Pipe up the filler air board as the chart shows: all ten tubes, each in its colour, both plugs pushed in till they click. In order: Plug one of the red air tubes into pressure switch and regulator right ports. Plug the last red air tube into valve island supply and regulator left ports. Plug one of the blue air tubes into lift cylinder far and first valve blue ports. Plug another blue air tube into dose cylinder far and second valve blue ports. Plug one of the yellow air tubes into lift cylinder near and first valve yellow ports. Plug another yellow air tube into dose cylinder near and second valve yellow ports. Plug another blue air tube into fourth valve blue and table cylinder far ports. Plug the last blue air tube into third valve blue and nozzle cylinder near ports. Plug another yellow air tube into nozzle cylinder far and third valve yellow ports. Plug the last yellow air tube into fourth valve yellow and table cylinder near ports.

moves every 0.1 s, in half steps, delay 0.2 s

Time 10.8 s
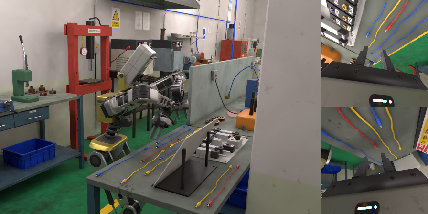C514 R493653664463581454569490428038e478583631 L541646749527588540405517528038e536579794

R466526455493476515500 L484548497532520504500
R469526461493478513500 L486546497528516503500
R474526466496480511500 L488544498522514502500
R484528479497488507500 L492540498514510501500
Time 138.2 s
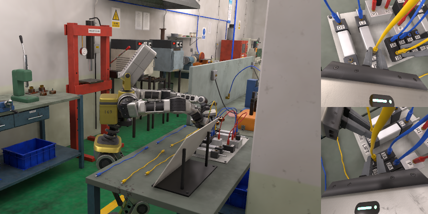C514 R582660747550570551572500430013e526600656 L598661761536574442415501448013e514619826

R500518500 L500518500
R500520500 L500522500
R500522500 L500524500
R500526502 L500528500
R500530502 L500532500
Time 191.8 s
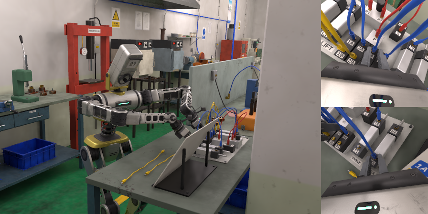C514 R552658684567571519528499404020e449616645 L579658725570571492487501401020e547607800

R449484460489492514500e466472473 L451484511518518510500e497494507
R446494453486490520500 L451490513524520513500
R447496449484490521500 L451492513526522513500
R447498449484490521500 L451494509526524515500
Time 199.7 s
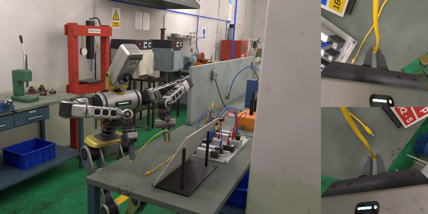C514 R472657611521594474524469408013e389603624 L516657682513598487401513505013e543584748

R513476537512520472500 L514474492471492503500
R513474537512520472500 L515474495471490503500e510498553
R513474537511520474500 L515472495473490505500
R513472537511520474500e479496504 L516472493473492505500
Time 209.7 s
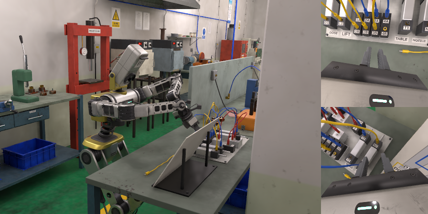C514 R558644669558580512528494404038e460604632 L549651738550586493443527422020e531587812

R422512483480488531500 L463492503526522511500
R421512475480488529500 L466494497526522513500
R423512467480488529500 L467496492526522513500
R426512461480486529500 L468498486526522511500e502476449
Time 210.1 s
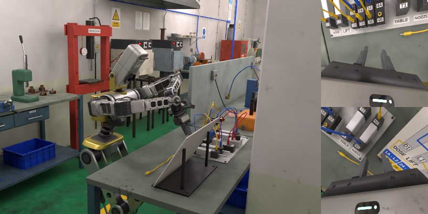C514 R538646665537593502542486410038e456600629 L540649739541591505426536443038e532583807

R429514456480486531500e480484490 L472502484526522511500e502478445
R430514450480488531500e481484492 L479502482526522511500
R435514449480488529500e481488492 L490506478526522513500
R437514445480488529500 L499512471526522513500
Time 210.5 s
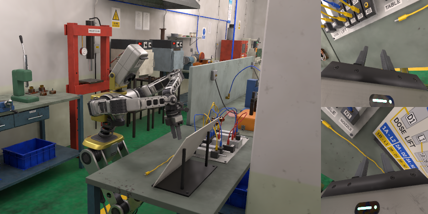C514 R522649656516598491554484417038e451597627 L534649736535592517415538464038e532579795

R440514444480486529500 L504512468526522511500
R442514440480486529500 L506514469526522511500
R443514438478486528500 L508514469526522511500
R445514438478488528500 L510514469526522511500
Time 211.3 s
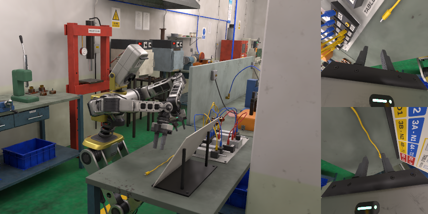C514 R498655628479590461576489436038e443596623 L538655722528585543404526510038e533584767

R460518431481488527500 L510514469526522511500
R464520432481486527500 L506516469526522511500
R469522439481488525500 L504514468526524511500
R477524453486490520500e504504501 L504514468524524511500
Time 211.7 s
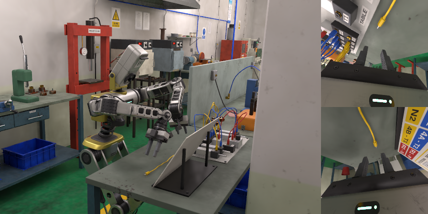C514 R490658615468579447583496444038e442598622 L540658716529579554405515528038e530590754

R487526471492494511500e504504501 L501518472520520510500
R494526487495496505500 L500520478519516508500
R499522496 L503524486511510504500
R500514500 L501526494504504501500
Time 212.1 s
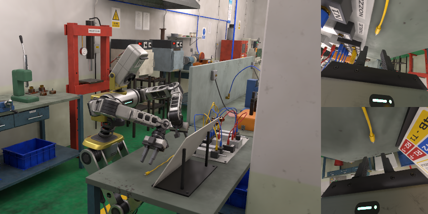C514 R487664608463571440586501448038e442600622 L540661709531572562410502544038e526597743

L500522498500502500500
L500514500
L500506500500500500500
hold
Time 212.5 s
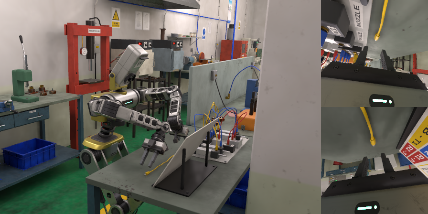C514 R487666608463571440586501449038e443600622 L540666709532571563411500546038e525600741

hold
R506510503500504498482 L500510502500500500482e498500498
R509520506500510498500 L502518502e498504498
R509528508500510500500 L502526502e500512498
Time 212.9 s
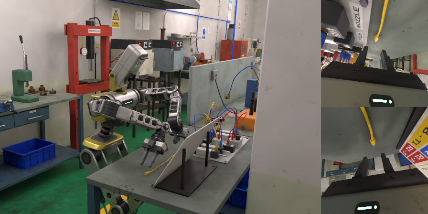C514 R487667608462571441585500447038e443601622 L540668709532570563411500546020e525600740

R509532508500508500500 L500530502e502518498
R507530505500506500500 L500530502e500514498
R504528503 L500526500
R502522500500502498500 L500520500
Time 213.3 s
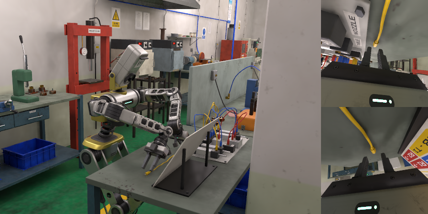C514 R489674609459571443581500442020e448605623 L541674709532570563411500546020e525603740

R500514500 L500514500
R500508500 L500508500
R500506500 L500504500
L500502500
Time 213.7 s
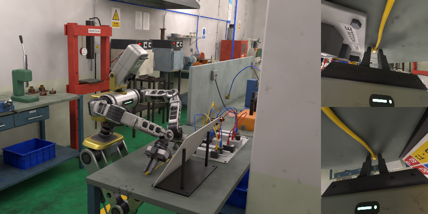C514 R489677609459571443581500441020e449607624 L541677709532570563411500546020e525605739

hold
R500502500500500500480 L502502500500500500480
hold
L500502500
hold
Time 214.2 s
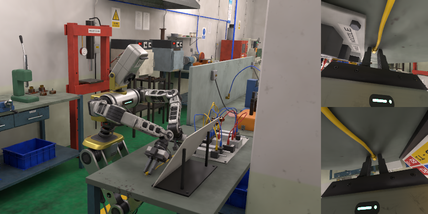C514 R489677609459571443581500441013e449607624 L541677709532570563411500546013e525606739

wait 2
R502494500 L500494500
R502486502 L500484500498500502500
R504474509501502496500 L500474500494498499500
R511470518504504491500 L500470502490494498500
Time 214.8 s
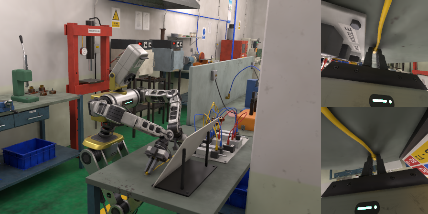C514 R489675610459571443581500441013e449606624 L541675709532571563411500546013e525604740

R517476530509508483500 L503476507482488497500
R521484539512512478500 L506488511474484497500
R526488546513514474500 L508494514470482496500
R528492546515514474500 L508496514468480496500
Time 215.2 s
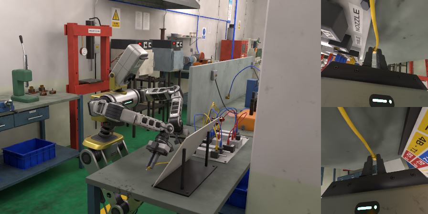C514 R493670616465579450577494436013e447604623 L541670711529578555408508538013e529599747

R528492546516514472500 L509496516469480494500
R528492546514514472500e491492496 L509494516471480494500e519478559
R529488550514514472500e494490499 L507492516470482496500e516478562
R532486555516512472500 L509492518468482496500e516482566
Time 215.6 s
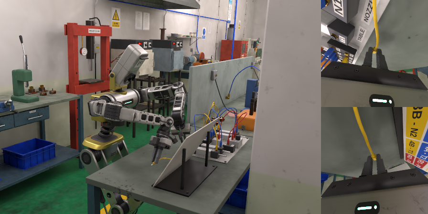C514 R500668627479591463566485426013e445603622 L543669714525589537404520518013e534595759

R537482562516512472500 L510488522468480496500
R540478567515514474500 L510484524470480496500
R540476569515514474500 L510484524470482496500
R539474571514514472500 L512482525469482494500
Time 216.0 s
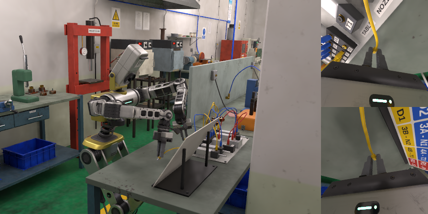C514 R508663642496597475554482418013e446602623 L545666719524595518403525498013e537591775

R543470573514514472500 L509478526469482494500
R544468576516514472500e520488514 L507476528468482496500
R544464576516512472500e521484516 L509474528470482496500
R546460578514512472500e523488517 L509472528471480494500
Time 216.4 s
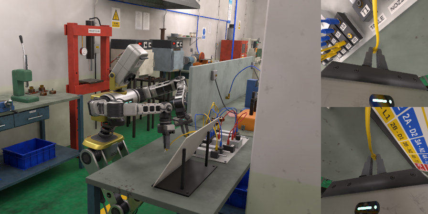C514 R517657658514598486541481411013e449600625 L547661725527596498406526479013e537590794

R548458579514514472500e527488519 L507468526469480494500
R550456581516514472500e530486524 L508464522468482496500
R552454581516514472500e533486529 L511464518470482496500
R554456578514514472500e536488533 L516466511471480494500
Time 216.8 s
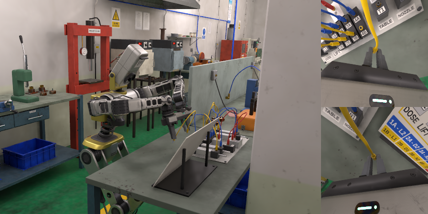C514 R527648674531595493529483406013e456597630 L549655730532593482411523461013e534592811

R562460577514512472500e539490538 L526472501471480494500
R569466574514512472500e543492543 L535478488469482494500
R575482567514514472500 L540484481469482494500
R577500556516514472500 L543492478470482496500
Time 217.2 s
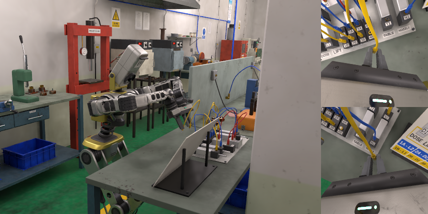C514 R542639693552585498514489402013e464595638 L555648730541584465420514442013e530595821

R580526538513512474500 L544500474470484496500
R579548523513510474500 L544508474473484495500
R567560513510508480500 L537518477478486496500
R552560506507508485500 L528528479484490497500e510514490
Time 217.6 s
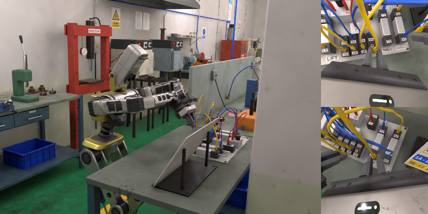C514 R559646701567574501504498400013e473602646 L565649725548574454428503430013e531600822

R530550502 L519532487490496498500e506508491
R512540500501500496500e506520503 L507530495e503508494
R503526496 L500520498
R500512498 L500510500
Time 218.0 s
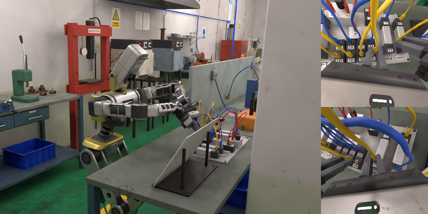C514 R565655702571570501502500400013e476609649 L568655722550571451430500428013e532602820

R498506498
hold
L500500500
hold
hold
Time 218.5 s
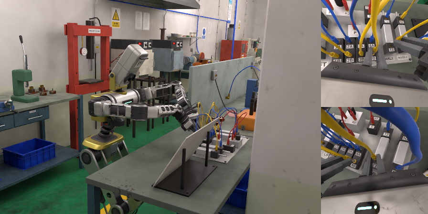C514 R565656701571570502502500400013e476610649 L568656722550571451430500428013e532603820

R498508500 L500506502
R496514499 L500512502
R498514500 L500514502500498500500
R500510500 L500512500
R500510500 L500510500
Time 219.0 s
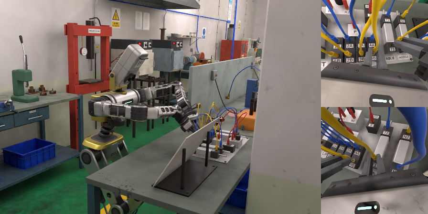C514 R565658701571570501502500400013e476611649 L568658723551571451431500428013e533604820

R500512502 L500510500
R500512500 L500510500
R500514498 L498512500
hold
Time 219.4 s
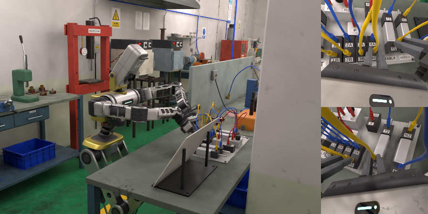C514 R565660702572570502502500400013e476612649 L568660722551570451431500428013e533605819

hold
R498508498 L500508500
hold
hold
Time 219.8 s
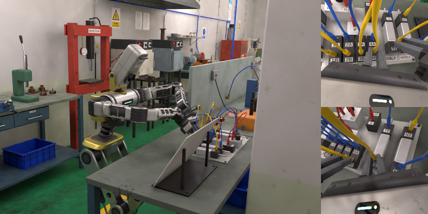C514 R565661702572570502502500400013e476613649 L568661722551570451431500428013e533605819

hold
R498510498 L498508500
R500514498 L500514500
R500520498 L500518500
R500524498 L500524500
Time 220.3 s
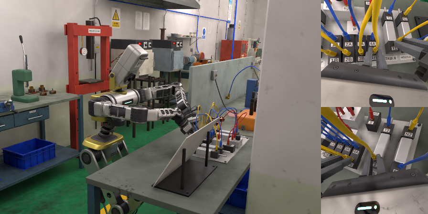C514 R565661702572569502502500400013e476614649 L568661722552570451431500428013e533606819

R500528498 L500528500
R500530498 L500530500
R500528498 L500526498
R500526498
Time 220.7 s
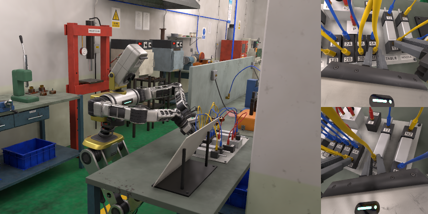C514 R565663702573569502502500400013e476615649 L568663722552569450431500428013e533607819

hold
hold
R500514498 L500512500
R500504498501502506510 L500502500503502505510
R498502498499502506507 L500500500503500505507
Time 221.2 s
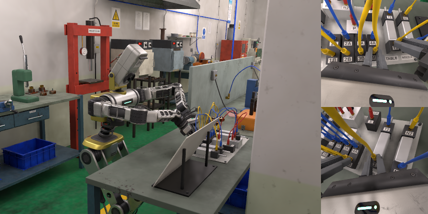C514 R565663702573569502502500400013e476615649 L568663722552569450431500428013e533607819

R500498500
L498496500500500500500
R500498500
R494494499e498488498 L495494505
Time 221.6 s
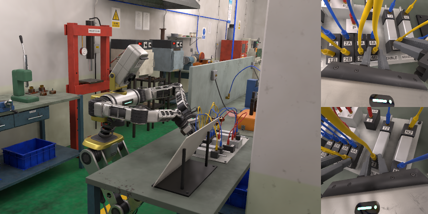C514 R565663701571570501501500400020e476614649 L568663722551571451431500428020e533606819

R484486499 L490486510
R469472502 L481472523500502500500
R454464505500498500500 L473462534500504500500
R439460513500496500500 L472452548500510500500
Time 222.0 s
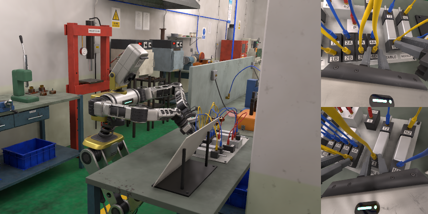C514 R562661701571571501501500400020e475611647 L566660724551571451431500428020e531605822

R427462520500494500518e477470473 L474452562500514500518
R419464529500488500500e476470475 L480454573500518500500
R414468532500484502500e474472475 L486458581500522500500
R418476535500480502500 L494462584500522500500
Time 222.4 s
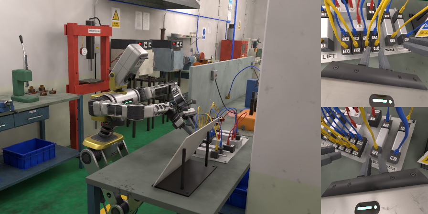C514 R548652705571570504505500400037e470605641 L561650736547571447425500434038e519607838

R430486537500476502500 L497466587502522500500
R456504536500472502500 L500466586502522500500
R484520531500472500532 L499470581500520500532
R500526522500478500500 L498478561500516500500
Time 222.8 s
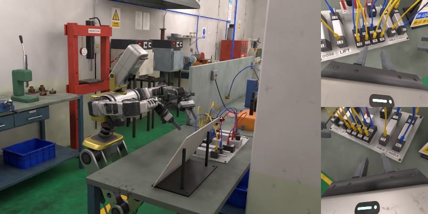C514 R531648713569571517524499403038e466603637 L559641757536571439414500449038e503617851

R508520512500486500500 L501486539500510500500
R507512505 L502494519
R502504502
L500500500
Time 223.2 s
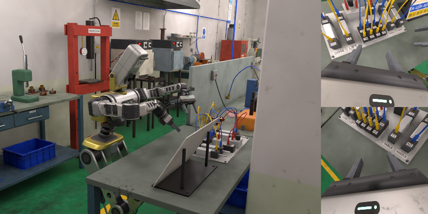C514 R531652717566571525535499406070e466606637 L559637766531570436410500456070e497621853

hold
hold
R500500500500498500500
hold
hold
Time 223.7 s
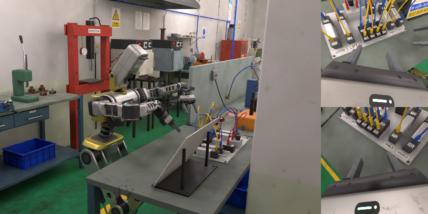C514 R531652717566571525536500407070e466606637 L559637766531570436410500456070e497621853

hold
hold
hold
hold
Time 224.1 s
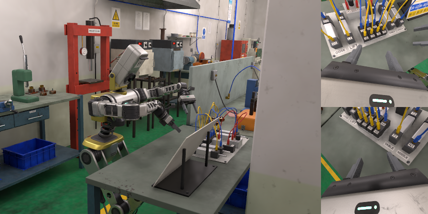C514 R531652717566571525536500407070e466606637 L559637766531570436410500456070e497621853

hold
hold
hold
hold
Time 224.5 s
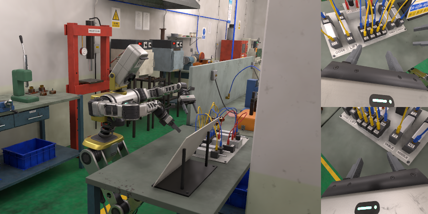C514 R531652717566571525536500407070e466606637 L559637766531570436410500456070e497621853

done
